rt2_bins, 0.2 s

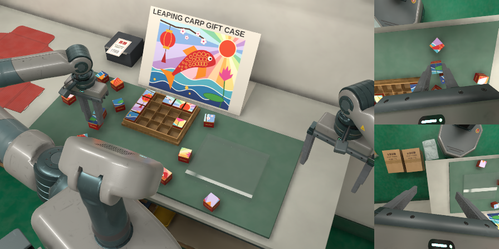R 578 -160 1051, 0 0 -100, -12 99 0, 128. L 342 560 874, 0 0 -100, -39 92 0, 35. Base. Camera -91 -339 1921, 46 47 -75, 71 -70 -1

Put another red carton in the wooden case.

0 128 128 128 128 128 128 0 151 99 138 128 128 125 194 128 128 128
